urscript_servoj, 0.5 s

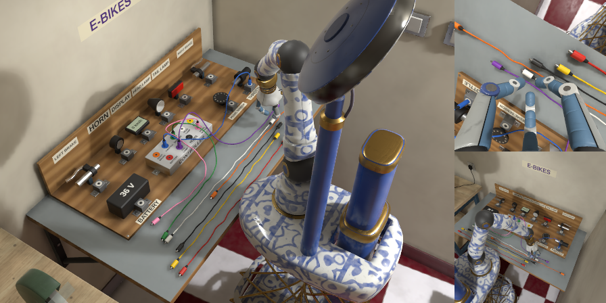R joints 36 13 -7 125 -19 33 -115, 322 -305 75, -1 -27 -96, 3 96 -27, 21, tips 0 -18 147, 16 9 147, -16 9 147. Torso joints 505. Base. Camera -337 1016 1387, 38 -58 -72, -84 -54 -1
servoj([0.6298, 0.2323, -0.1139, 2.1845, -0.3386, 0.5716, -2.0094])
rq_move(217)
set_thumb([0.000, -0.018, 0.147])
set_index([0.016, 0.009, 0.147])
set_middle([-0.016, 0.009, 0.147])
set_torso([0.505])
set_base([0.000, 0.000, 0.0000])

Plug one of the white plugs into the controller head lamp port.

servoj([0.6252, 0.2444, -0.1191, 2.1921, -0.3520, 0.5480, -1.9918])
set_thumb([0.000, -0.018, 0.146])
set_middle([-0.017, 0.009, 0.147])
